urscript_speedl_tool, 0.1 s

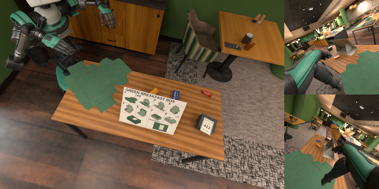R -426 714 703, 45 89 3, 82 -41 -39, 96, tips 15 -12 123, 21 106 124, 4 107 125, -13 107 121, -28 104 102. L -208 717 984, 13 88 -45, -65 42 63, 96, tips 15 12 123, 21 -106 124, 4 -106 125, -12 -107 122, -28 -104 102. Base. Camera 1065, 8 87 48, 100 -9 0

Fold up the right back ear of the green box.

speedl(in_tool([0.000, 0.000, 0.000, 0.00, 0.00, 0.00]), a=5) # right
rq_move(0) # right
set_thumb([0.000, 0.000, 0.000]) # right
set_index([0.000, 0.000, 0.000]) # right
set_middle([0.000, 0.000, 0.000]) # right
set_ring([0.000, 0.000, 0.000]) # right
set_little([0.000, 0.000, 0.000]) # right
speedl(in_tool([0.000, 0.000, 0.000, 0.00, 0.00, 0.00]), a=5) # left
rq_move(0) # left
set_thumb([0.000, 0.000, 0.000]) # left
set_index([0.000, 0.000, 0.000]) # left
set_middle([0.000, 0.000, 0.000]) # left
set_ring([0.000, 0.000, 0.000]) # left
set_little([0.000, 0.000, 0.000]) # left
set_base([-0.028, -0.143, 0.20])
